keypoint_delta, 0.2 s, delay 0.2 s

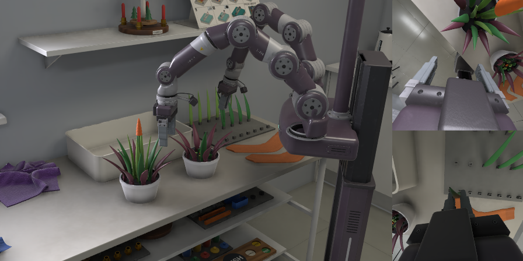R 144 738 2063, -19 97 15, 57 -1 82, 16. L -83 638 1459, 0 100 0, 20 0 98, 94. Base. Camera 922, 1 39 92, 100 -2 0

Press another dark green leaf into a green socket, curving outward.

R523476399509501490477501469 L500500500 B500500500
